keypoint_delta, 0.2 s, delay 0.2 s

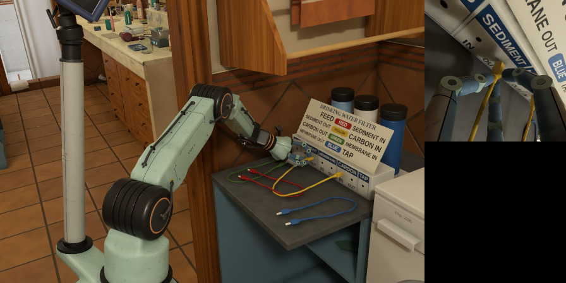R 289 720 1397, 82 55 15, 42 -41 -81, 11, tips 0 -11 144, 17 10 146, -9 4 148. Base. Camera 1487, -3 41 91, 100 7 0

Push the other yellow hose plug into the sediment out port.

R511500504504494492495503510t500510495i500500500m511486492 B500500500
